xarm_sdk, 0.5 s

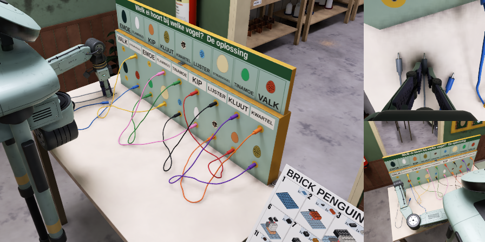R 627 411 20, 11 -3 -99, -26 -97 0, 13. Base. Camera -58 -990 922, 52 63 -58, 77 -64 0
arm.set_servo_cartesian([627.4, 411.2, 20.0, 179.9, -6.5, -15.1])
arm.set_gripper_position(90)
base.move(0.0, 0.0, 0.0)

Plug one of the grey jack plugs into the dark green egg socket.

arm.set_servo_cartesian([631.4, 410.9, 35.3, 179.9, -6.5, -13.2])
arm.set_gripper_position(0)
base.move(0.2, 0.0, 0.0)
